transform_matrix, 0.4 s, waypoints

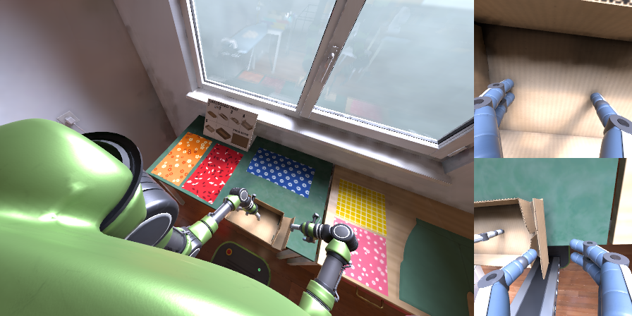R 353 -183 148, 1 14 -99, 0 -99 -14, 51, tips 0 -34 145, 12 34 146, -12 35 146. L 363 89 17, 0 1 -100, -2 -100 -1, 119, tips 0 68 146, 12 -67 146, -12 -68 147. Base. Camera 93 31 1010, 50 25 -82, 45 -89 0
right matrix: 1.000 0.001 0.008 0.353 0.000 -0.990 0.140 -0.183 0.008 -0.140 -0.990 0.148; gripper: 0.051; thumb: 0.000 -0.034 0.145; index: 0.012 0.034 0.146; middle: -0.012 0.035 0.146
left matrix: 1.000 -0.016 0.000 0.363 -0.016 -1.000 0.006 0.089 0.000 -0.006 -1.000 0.017; gripper: 0.119; thumb: 0.000 0.068 0.146; index: 0.012 -0.067 0.146; middle: -0.012 -0.068 0.147
base: 0.000 0.000 0.000

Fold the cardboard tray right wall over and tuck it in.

right matrix: 1.000 0.000 0.004 0.354 -0.001 -0.974 0.225 -0.207 0.004 -0.225 -0.974 0.149; gripper: 0.052; thumb: 0.000 -0.036 0.145; index: 0.012 0.034 0.147; middle: -0.012 0.034 0.147
left matrix: 1.000 -0.019 -0.001 0.361 -0.019 -1.000 0.000 0.089 -0.001 0.000 -1.000 0.009; thumb: 0.000 0.069 0.146; index: 0.012 -0.067 0.147; middle: -0.012 -0.067 0.147
